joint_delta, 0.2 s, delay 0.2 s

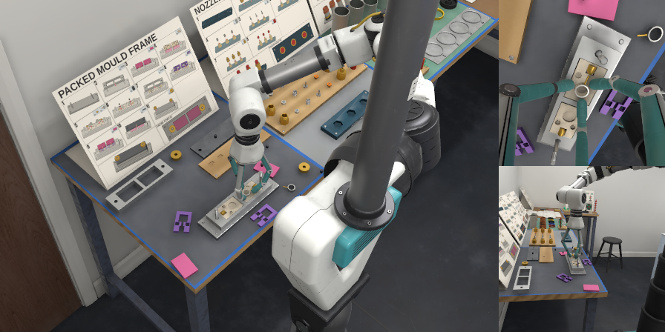R joints 72 55 -102 104 -106 67 60, 413 -215 840, -2 2 -100, -99 12 2, 25, tips 0 -19 199, 16 9 199, -16 9 200. Torso joints 469. Base. Camera -283 517 2182, 43 -46 -78, -72 -69 1

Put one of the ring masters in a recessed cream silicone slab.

R509505506510507512501502t500498501i500501501m500500500 B500500500
